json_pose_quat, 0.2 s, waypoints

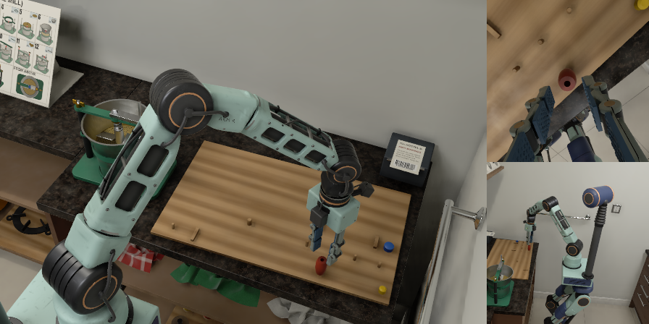R 399 -362 922, 0 -1 -100, -46 -89 1, 39. Base. Camera -432 -477 2013, 66 25 -71, 38 -92 2
{"arm": {"position": [0.399, -0.362, 0.922], "rotation": [0.003, 0.972, -0.237, 0.000], "gripper": 0.039}, "base": [0.000, 0.000, 0.000]}

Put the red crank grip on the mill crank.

{"arm": {"position": [0.400, -0.362, 0.914]}}
